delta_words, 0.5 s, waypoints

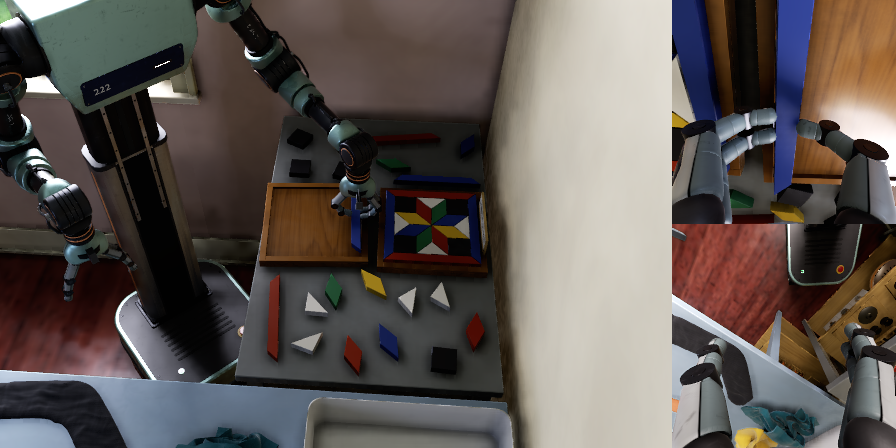R -533 1233 917, 0 100 0, 79 0 61, 126, tips 0 -75 146, 12 74 147, -12 74 147. L 41 1361 1212, 0 100 2, -100 0 2, 19, tips 0 21 129, 12 -15 130, -12 -15 130. Base. Camera 1402, -1 75 66, 100 1 0

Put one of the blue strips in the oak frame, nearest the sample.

R right 0 tipaway 0 L right 1 down 9 near 4 tipaway 1 close 15t500494498i500503499m500503499 B500500500
